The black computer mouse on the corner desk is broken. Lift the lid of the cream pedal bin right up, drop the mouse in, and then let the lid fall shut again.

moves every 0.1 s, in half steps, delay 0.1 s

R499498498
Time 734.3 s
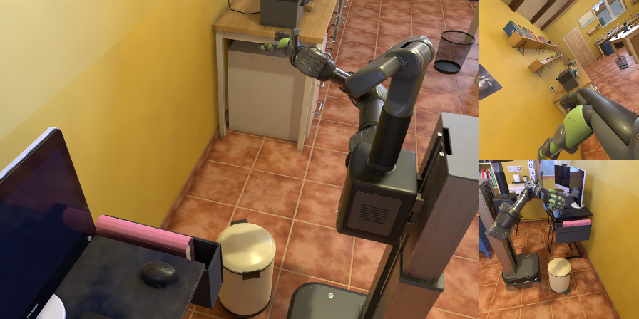C541 R525643559415519549550502586084t516498613i525600610m507602614r489602610l471598591e609681533

R499502498
R499510498e500512500
R501520497e500524500
R499530498e500534500
R499540498e502540499
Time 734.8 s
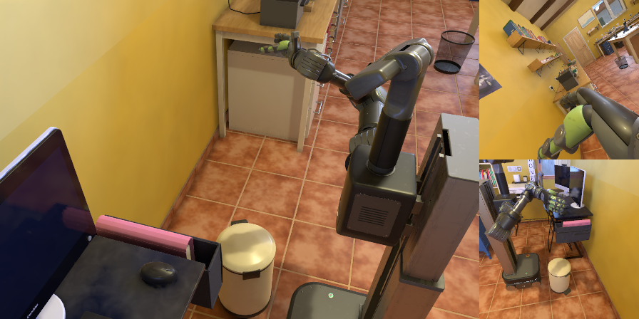C541 R526646559415519549550502586084t516498613i525600610m507602614r489602610l471598591e610686533

R499550498e506548499
R501548497e503548498
R498544497e502544499
R498538497e503540501
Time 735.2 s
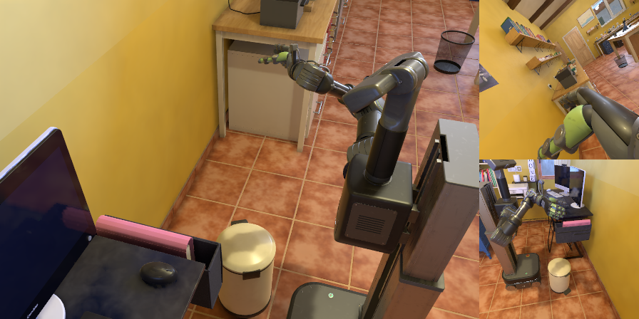C541 R526656559415519549550502586084t516498613i525600610m507602614r489602610l471598591e610695533

R499534498e500536500
R499538498e502540499
R499534498e501536502
R501536497e502540499
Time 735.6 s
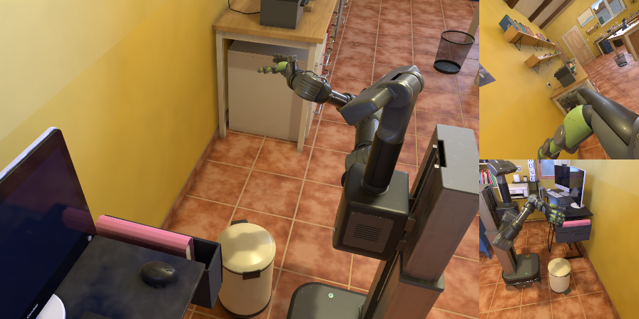C541 R525664559415519549550502586084t516498613i525600610m507602614r489602610l471598591e610703533

R499538498e500542500
R499538498e500540500
R499536498e500538500
R501534497e500538500
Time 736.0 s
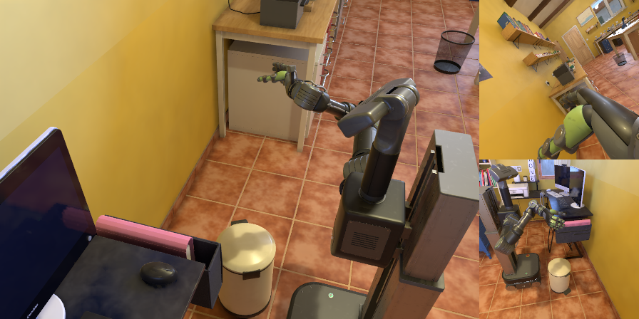C541 R525673559415519549550502586084t516498613i525600610m507602614r489602610l471598591e610711533

R501538497e500540500
R499540498e500542500
R499542498e500544500
R499542498e500546500
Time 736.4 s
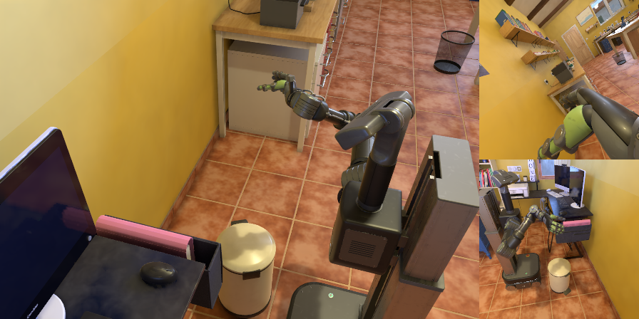C541 R525681559415519549550503586084t516498613i525600610m507602614r489602610l471598591e610720533

R499544498e500548500
R499544498e500546500
R499540498e500544500
R501534497e498540501
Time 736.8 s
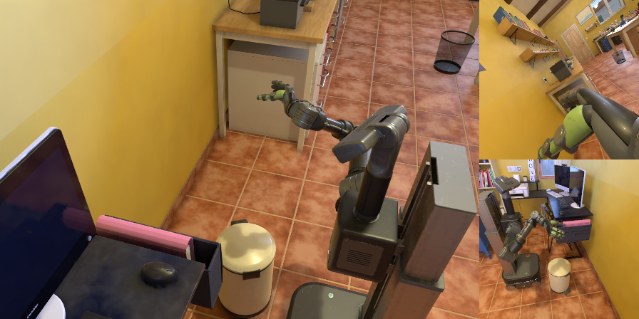C541 R525690559415519549550502586084t516498613i525600610m507602614r489602610l471598591e610729533

R501522497e497530502
R499512498
hold
R499500498
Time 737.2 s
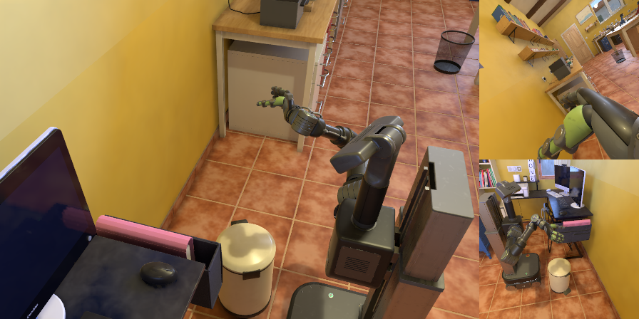C541 R525694559415519549550502586084t516498613i525600610m507602614r489602610l471598591e609733533

hold
hold
R493506504495496496500
R487512510488490491500
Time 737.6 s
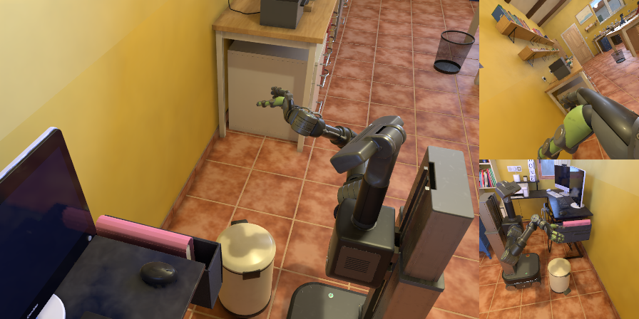C541 R525695559415520548549503587084t516498613i525600610m507602614r489602610l471598591e609733533

R479518515481486488500
R475522517477482486500
R472524519475480482500
R471526522473480481500
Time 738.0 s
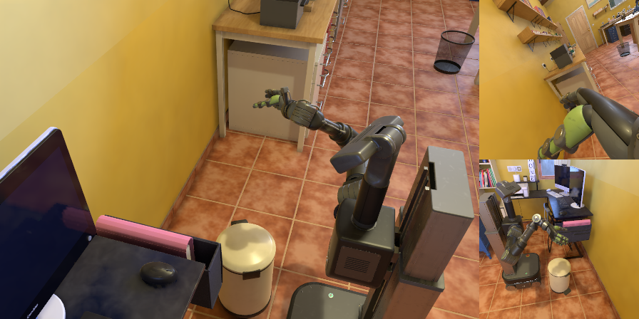C541 R520700563413536533539512591084t516498613i525600610m507602614r489602610l471598591e608732533

R471528522474480480500
R471532522474480480500
R471532522475480482500
R469532523476478479500
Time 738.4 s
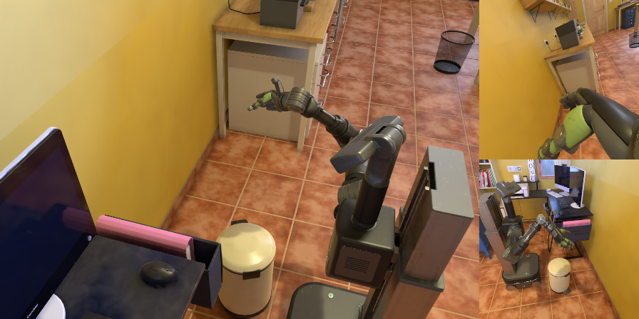C541 R514707567416552511528526592084t516498613i525600610m507602614r489602610l471598591e605728534

R469538526476478479500
R469542526478478478500
R469548526479478480500
R467550527479476480500
